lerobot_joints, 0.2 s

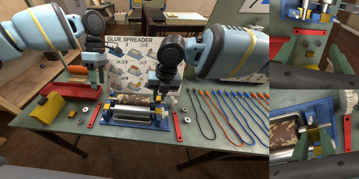R joints 134 23 -98 101 102 -85 76, 485 -69 100, 1 -1 -100, 0 -100 1, 22. L joints 135 32 -99 83 122 -107 -37, 492 189 155, -41 1 -91, -91 0 41, 64. Torso joints 374. Base. Head 6 46. Camera 206 8 427, 69 7 -72, 10 -100 0
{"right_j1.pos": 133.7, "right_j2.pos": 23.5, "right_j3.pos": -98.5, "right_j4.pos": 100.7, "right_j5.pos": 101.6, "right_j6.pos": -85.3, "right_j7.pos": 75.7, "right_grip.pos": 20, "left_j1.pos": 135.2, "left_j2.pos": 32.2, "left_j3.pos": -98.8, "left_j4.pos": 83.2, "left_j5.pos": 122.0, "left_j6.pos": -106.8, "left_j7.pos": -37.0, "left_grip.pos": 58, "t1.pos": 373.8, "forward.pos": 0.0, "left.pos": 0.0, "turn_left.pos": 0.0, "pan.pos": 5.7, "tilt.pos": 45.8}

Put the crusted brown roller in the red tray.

{"right_j1.pos": 136.0, "right_j2.pos": 25.3, "right_j3.pos": -96.5, "right_j4.pos": 102.3, "right_j5.pos": 104.0, "right_j6.pos": -87.9, "right_j7.pos": 75.7, "right_grip.pos": 0, "left_j1.pos": 135.2, "left_j2.pos": 32.1, "left_j3.pos": -98.8, "left_j4.pos": 83.3, "left_j5.pos": 122.0, "left_j6.pos": -106.8, "left_j7.pos": -36.9, "left_grip.pos": 58, "t1.pos": 373.9, "forward.pos": 0.0, "left.pos": 0.0, "turn_left.pos": 0.0, "pan.pos": 5.7, "tilt.pos": 45.8}
